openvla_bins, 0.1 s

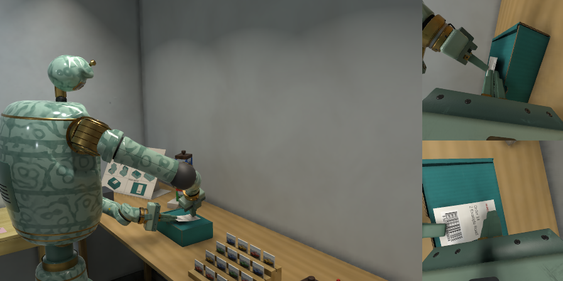R -80 322 1704, 2 75 66, 76 -44 48, 0. L -159 334 1650, 92 15 37, -18 98 4, 0. Base. Camera 1459, -1 -99 -17

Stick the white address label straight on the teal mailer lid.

128 128 128 128 128 128 0 128 128 128 128 128 128 0 128 128 128
